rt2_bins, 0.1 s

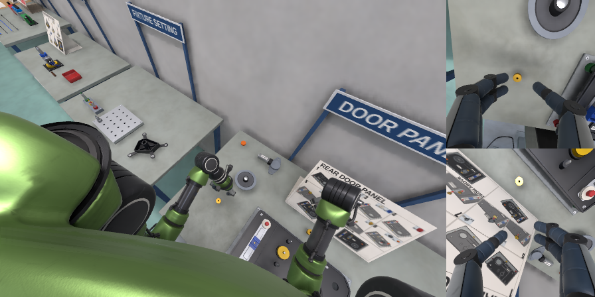R 386 -296 220, 7 0 -100, -47 88 -4, 43, tips 0 -31 145, 12 30 147, -12 30 146. L 315 113 132, 0 0 -100, -17 -98 -1, 40, tips 0 29 145, 12 -28 147, -12 -28 147. Base. Camera 96 25 889, 49 20 -85, 37 -93 0

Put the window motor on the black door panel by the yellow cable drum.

0 129 142 125 139 112 99 166 128 128 128 128 128 128 128 128 128 128 128 128 128 128 128 184 128 127 128 128 129 128 128 129 128 128 128 128
